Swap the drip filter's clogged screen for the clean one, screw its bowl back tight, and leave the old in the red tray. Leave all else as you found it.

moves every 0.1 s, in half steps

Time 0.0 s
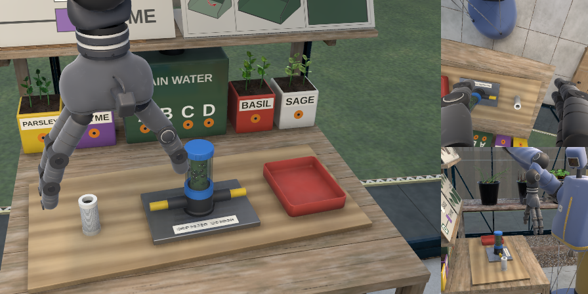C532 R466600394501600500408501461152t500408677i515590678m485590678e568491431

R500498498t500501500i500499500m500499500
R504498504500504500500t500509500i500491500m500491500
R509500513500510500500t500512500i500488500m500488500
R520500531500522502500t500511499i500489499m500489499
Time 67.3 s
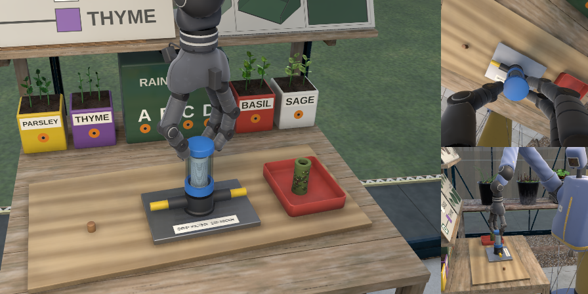C532 R492618444500600500578500562041t500469676i515532678m485533678e590475424

R500498500500566500500t500522492
R500498498500592500500
R498498498500602500500t500521493i500482495m500483496e511534541
R500498498500602500500
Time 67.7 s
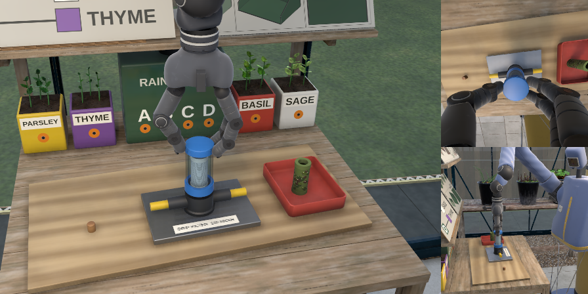C532 R492618444500600500600500502041t500468676i515532678m485533678e593481433

R498498498500604500500i500483495e509534539
R498500498500604500500
R500498498498602500500t500520493e508534535
R500498498498602500500m500484496
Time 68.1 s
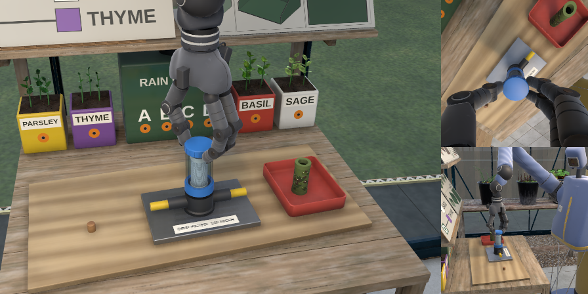C532 R492618444500600500580500439041t500468676i515532678m485533678e596488441

R498500496500602500500
R498498498500602500500e504532530
R498500496500602500500
R498500496500602500500
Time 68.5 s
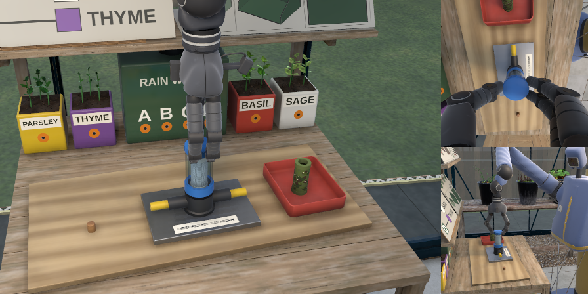C532 R493618444500600500516500401041t500468676i515532678m485533678e598494447

R498498498500602500500e502534526
R498500498500600500500e499518512
R496500498500594500500e499512508
R496498498500590500500
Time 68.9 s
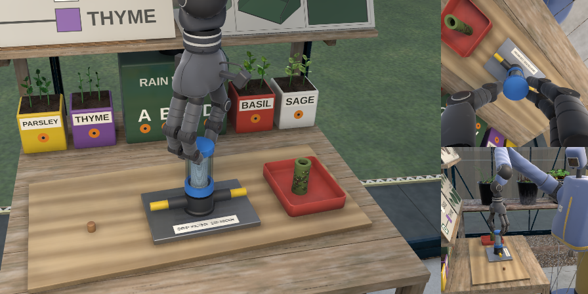C532 R493618444500600500439500420041t500468676i515532678m485533678e598498451

R496498498498590500500
R496500498498594500500e500530522
R496500498500596500500
R496498498500598500500
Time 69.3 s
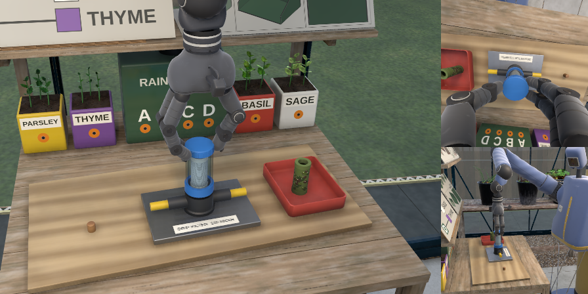C532 R493618444500600500405500469041t500468676i515531678m485532678e599504455

R496500500500600500500e501530520
R496500500500598500500t500522493i500483495m500484496
R496498500500598500500e499526516
R498500500500582500500e500504502
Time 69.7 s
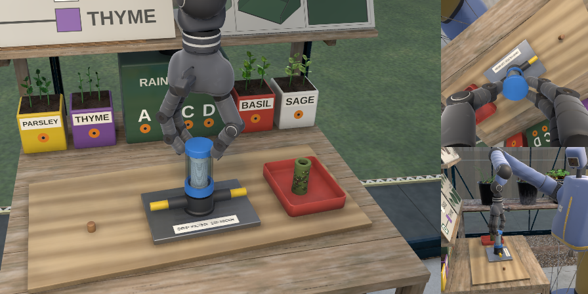C532 R493618443500600500412500548041t500468676i515531678m485532678e599510458

R498498500500560500500e499472482
R498498500500534500500e499470480
hold
hold
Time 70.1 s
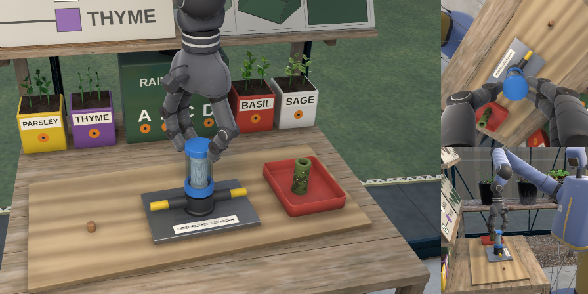C532 R492618443500600500424500565041t500468676i515531678m485532678e598505455

Rt500520494i500485496m500486496
R498498502502494500500t500509498i500493499m500494499
R498498502502492500500t500499500i500501500m500501500
R498500500500488500500t500499500i500502500m500502500
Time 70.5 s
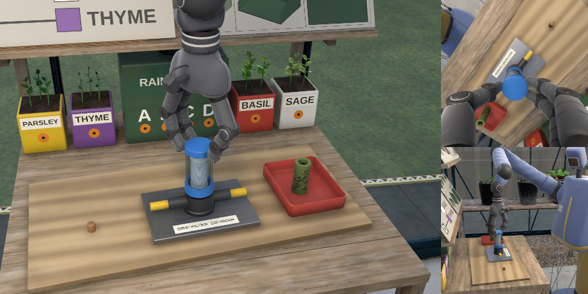C532 R492618444500600500422500563044t500465677i515532678m485533678e598505455

R500500500500478500500t500498500i500503500m500503500
R500500500500462500500t500497500i500504500m500504500
R500498498502436500500t500496500i500506500m500505500e501482488
R498498498502412500500t500495500
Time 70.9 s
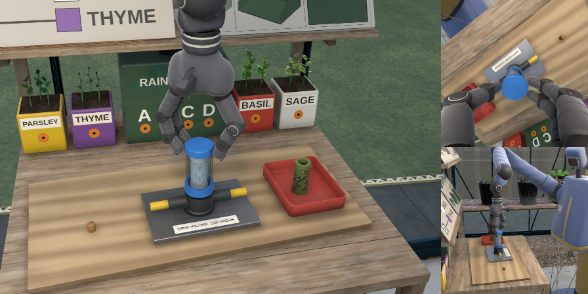C532 R493619444500600500408500539051t500462677i515536678m485536678e598503454

R498496498500402500500t500497500i500503500e497472480
R500498498500400500500t500499500
R498496500500400502500e498472478
R498498500500398500500
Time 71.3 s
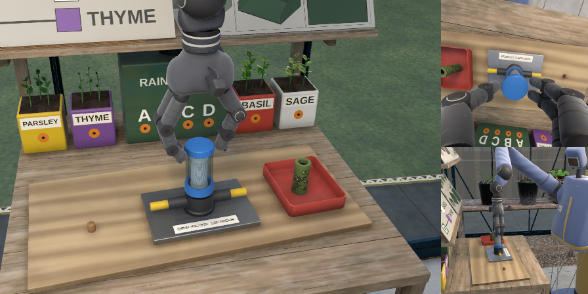C532 R492619444500600500409500458056t500460677i515538678m485539678e598496449

R498496498502398500500
R498498498502398500500e494474475
R498498498500400500500
R498496496500398500500e492472473
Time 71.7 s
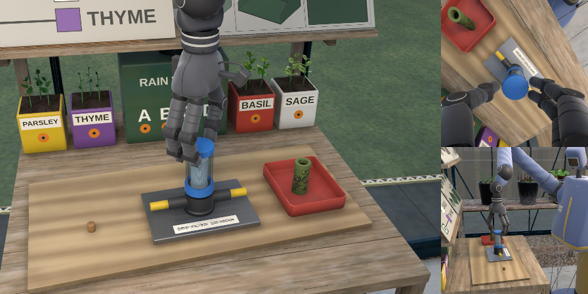C532 R492619444500600500454500411056t500460677i515538678m485539678e596490443

R498496498500398502500
R498498498502400502500e490472469
R498498498502400500500
R496496496502398500500
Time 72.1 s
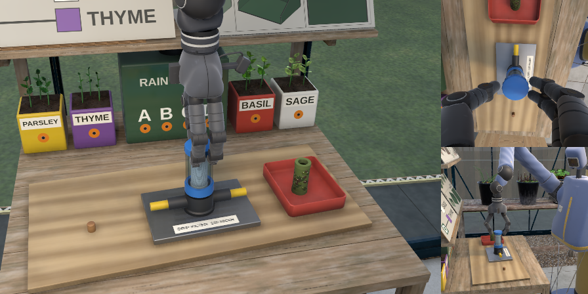C532 R492619444500600500527500404056t500460677i515538678m485539678e594484436

R496496498500398500500e486474469
R498500498500398500500
R498498496500398500500e484472465
R498498496500396502500
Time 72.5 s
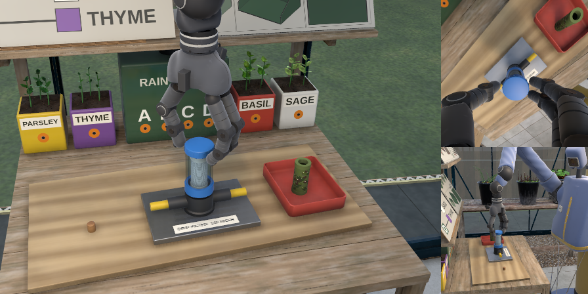C532 R492619444501600500590499457056t500460677i515538678m485539678e591478428

R498496496502394502500e483474461
R500498496502394500500
R498496496502396500500
R498498496500396500500e481480461
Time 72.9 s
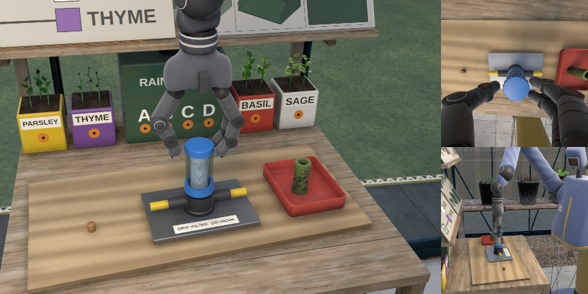C532 R492618444500600500594500533056t500460677i515538678m485539678e587472419

R500498496500410500500e488488477
R500498496500436500500e505508512
R500498498500462502500e514516531
hold
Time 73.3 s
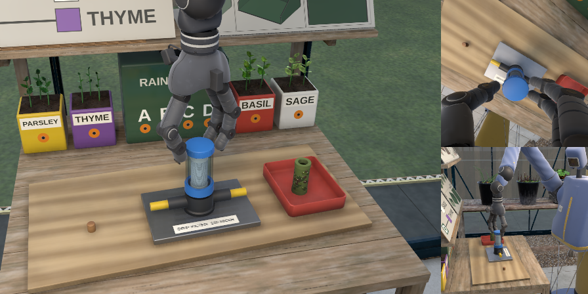C532 R492619444500600500573500569056t500460677i515538678m485539678e587471419

hold
hold
hold
hold
Rt500504500i500496500m500496500
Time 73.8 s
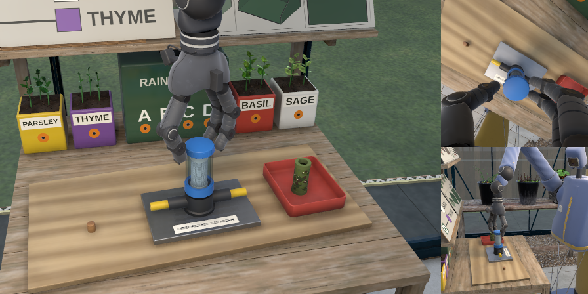C532 R492619444500600500573500569056t500460677i515538678m485539678e588471419

Rt500505500i500495500m500495500
Rt500505500m500495500
Rt500505500i500495500m500495500
Rt500505500i500495500m500499500
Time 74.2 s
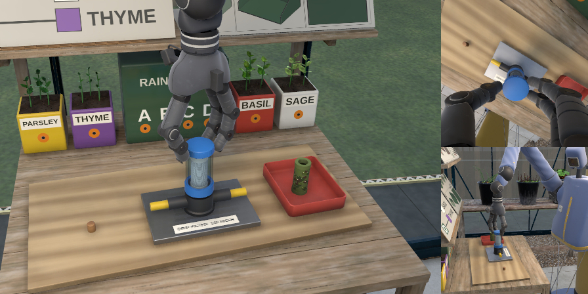C532 R492619444500600500573500569046t500465677i515534678m485534678e588471419

Rt500501500i500499500
Rt500508497i500494498m500493498
Rt500517494i500487496m500485496
R498498498500502500500t500524491i500481494m500480494e499508512
R498496498500516500500t500523492i500482495e511524537
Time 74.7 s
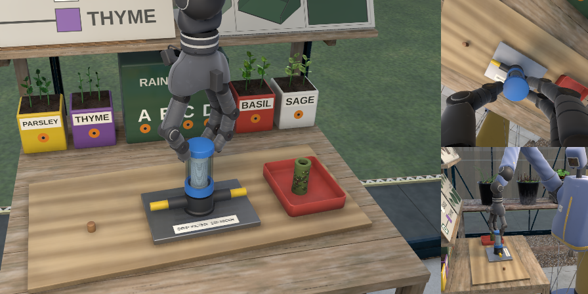C532 R492619444500600500574500567041t500469676i515532677m485533678e588472420

R500496498500536500500i500481495m500480495e519532549
R500496500500566500500
R500496498500592500500i500482495
R500496498500602500500
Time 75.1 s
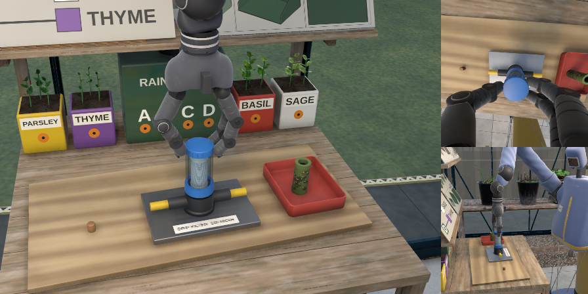C532 R492619444500600500598500520041t500468676i515531677m485532678e592478429

R500496498498602500500e509532539
R500496498498602500500
R498496498500602500500
R500496498500602500500e506532534
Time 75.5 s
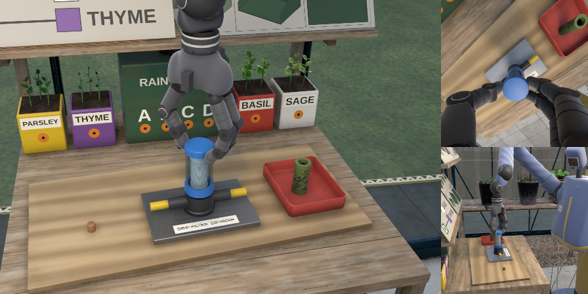C532 R492619444500600500585500447041t500468676i515531677m485532678e595484437

R500496496500602500500
R498498496498602500500e506534532
R498496498498602500500
R498496496500602498500
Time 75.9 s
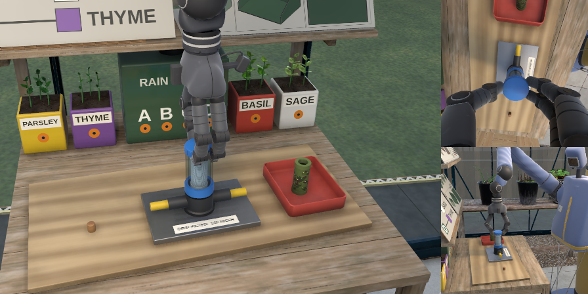C532 R492619445500600500525500403041t500468676i515531678m485532678e597491444

R498498496500604498500e502532528
R498496496500602500500
R498496496500600500500e506532526
R498498498498594500500e503526520
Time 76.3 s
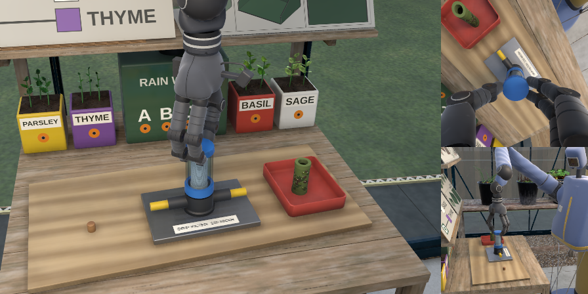C532 R493619444500600500453500412041t500468676i515531677m485532678e598497450

R498496498498588500500e501512510
R496496498500590500500
R496498498500596500500e501526518
R498498498500598500500
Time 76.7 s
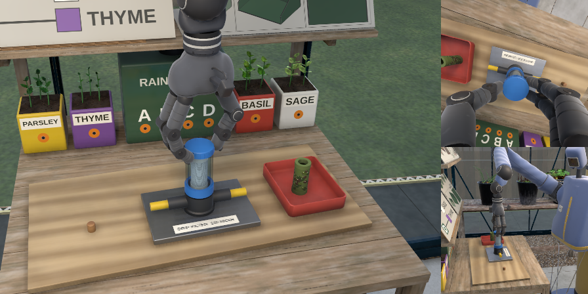C532 R493619444500600500408500461041t500468676i515531678m485532678e598501452

R496498498500598500500e503528520
R496498500500598500500
R498498500500598500500
R498498500500600500500e503530520
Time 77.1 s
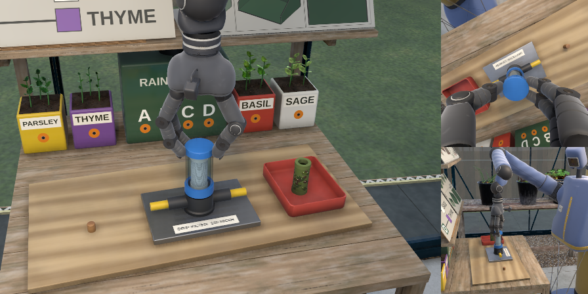C532 R493619443500600500405500532041t500468676i515531678m485532678e599507457

R498498500500582500500e502506504
R498496500500560500500
R498496500500534500500e502502502
hold
